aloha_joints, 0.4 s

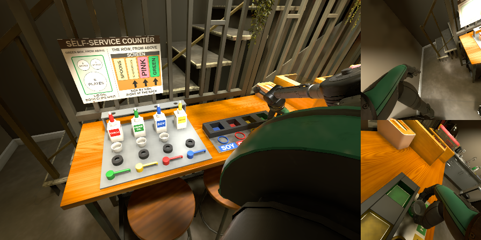R joints 36 97 -76 58 75 -53 91, 176 -845 38, 0 0 -100, -37 -93 0, 35, tips 15 22 124, 24 71 125, 6 72 125, -11 43 56, -22 42 51. L joints 22 117 25 99 117 -93 19, 326 375 537, 0 0 -100, -100 0 0, 96, tips 15 12 123, 21 -106 124, 4 -106 125, -13 -107 122, -28 -104 102. Torso joints 399. Base. Head -45 36. Camera 67 -62 524, 57 -57 -59, -71 -71 1
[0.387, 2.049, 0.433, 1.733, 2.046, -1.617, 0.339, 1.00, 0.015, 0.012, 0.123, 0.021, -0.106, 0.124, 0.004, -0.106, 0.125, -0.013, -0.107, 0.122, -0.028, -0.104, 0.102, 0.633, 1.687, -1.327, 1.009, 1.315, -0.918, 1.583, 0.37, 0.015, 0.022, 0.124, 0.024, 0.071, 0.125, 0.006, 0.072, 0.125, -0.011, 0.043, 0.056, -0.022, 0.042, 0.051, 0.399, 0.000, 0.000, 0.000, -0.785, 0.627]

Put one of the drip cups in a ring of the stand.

[0.386, 2.049, 0.434, 1.733, 2.046, -1.616, 0.339, 1.00, 0.015, 0.012, 0.123, 0.021, -0.106, 0.124, 0.004, -0.106, 0.125, -0.013, -0.107, 0.122, -0.028, -0.104, 0.102, 0.629, 1.675, -1.331, 0.996, 1.316, -0.911, 1.584, 0.21, 0.015, 0.030, 0.122, 0.024, 0.067, 0.124, 0.006, 0.068, 0.124, -0.011, 0.044, 0.055, -0.021, 0.041, 0.051, 0.399, 0.000, 0.000, 0.000, -0.785, 0.627]
